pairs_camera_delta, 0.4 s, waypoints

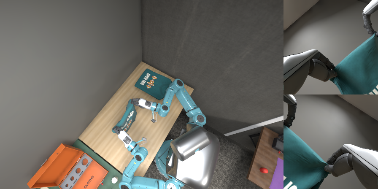R -62 57 994, -77 -4 63, -52 -53 -67, 0, tips 18 38 124, 21 53 126, 9 53 126. L -164 227 917, -64 -25 73, 43 67 61, 1, tips 16 -38 125, 22 -55 126, 4 -53 126. Base. Camera 1385, -2 -42 -91

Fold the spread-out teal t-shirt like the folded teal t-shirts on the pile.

R: position x=-2 y=-4 z=-3 rotation rx=+0.7 ry=-0.9 rz=+0.7 grip=-1 thumb thumb_x=+3 thumb_y=+40 thumb_z=-23 index index_x=-3 index_y=-29 index_z=-16 middle middle_x=-4 middle_y=-15 middle_z=-8 | L: position x=-2 y=-3 z=-4 rotation rx=+0.6 ry=-0.6 rz=+0.1 grip=-1 thumb thumb_x=+5 thumb_y=-41 thumb_z=-24 index index_x=-4 index_y=+30 index_z=-17 middle middle_x=+1 middle_y=+15 middle_z=-9
